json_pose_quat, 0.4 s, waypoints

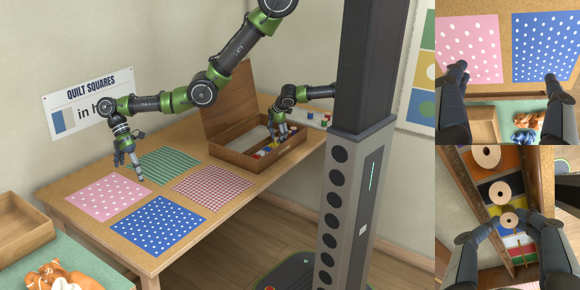R 350 -115 66, -3 0 -100, -100 9 3, 22, tips 0 -19 146, 12 21 147, -12 20 146. L 442 594 167, 0 0 -100, -100 0 0, 126, tips 0 75 145, 12 -74 147, -12 -74 147. Base. Camera -760 1213 965, 66 -58 -48, -67 -74 -4
{"right": {"position": [0.350, -0.115, 0.066], "rotation": [0.012, 0.675, -0.738, -0.013], "gripper": 0.022, "thumb": [0.000, -0.019, 0.146], "index": [0.012, 0.021, 0.147], "middle": [-0.012, 0.020, 0.146]}, "left": {"position": [0.442, 0.594, 0.167], "rotation": [0.001, 0.707, -0.707, 0.000], "gripper": 0.126, "thumb": [0.000, 0.075, 0.145], "index": [0.012, -0.074, 0.147], "middle": [-0.012, -0.074, 0.147]}, "base": [0.000, 0.000, 0.000]}

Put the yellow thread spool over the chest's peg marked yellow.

{"right": {"gripper": 0.024, "thumb": [0.000, -0.021, 0.146], "index": [0.012, 0.022, 0.147], "middle": [-0.012, 0.022, 0.146]}, "left": {"position": [0.442, 0.594, 0.168]}}
